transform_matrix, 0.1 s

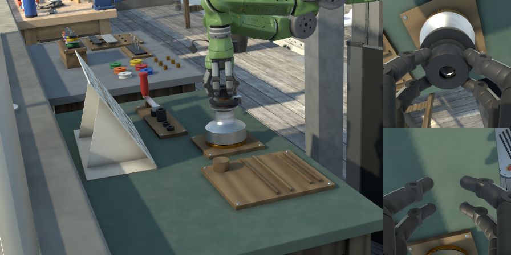R 403 -262 79, 0 0 -100, -80 60 0, 30, tips 18 -23 146, 18 23 146, -18 23 146, -18 -22 146. L 550 -71 173, 0 0 -100, -66 -75 0, 34, tips 19 25 146, 18 -25 146, -18 -24 146, -18 24 146. Base. Camera 1636 1261 686, -55 -76 -34, -79 61 -7
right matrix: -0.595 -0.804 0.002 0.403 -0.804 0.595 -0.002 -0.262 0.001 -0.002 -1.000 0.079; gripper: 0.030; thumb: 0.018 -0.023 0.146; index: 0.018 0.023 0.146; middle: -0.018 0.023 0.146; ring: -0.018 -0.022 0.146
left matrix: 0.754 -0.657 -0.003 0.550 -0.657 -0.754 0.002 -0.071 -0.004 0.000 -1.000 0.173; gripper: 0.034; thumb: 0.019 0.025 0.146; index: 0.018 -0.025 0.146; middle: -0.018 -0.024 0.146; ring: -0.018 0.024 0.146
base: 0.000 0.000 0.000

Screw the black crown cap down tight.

right matrix: -0.595 -0.804 0.001 0.403 -0.804 0.595 -0.002 -0.261 0.001 -0.002 -1.000 0.078; index: 0.018 0.023 0.147; ring: -0.018 -0.023 0.146
left matrix: 0.705 -0.709 0.001 0.551 -0.709 -0.705 -0.005 -0.071 0.004 0.003 -1.000 0.174; gripper: 0.019; thumb: 0.019 0.010 0.141; index: 0.019 -0.006 0.140; middle: -0.018 -0.005 0.140; ring: -0.017 0.007 0.141
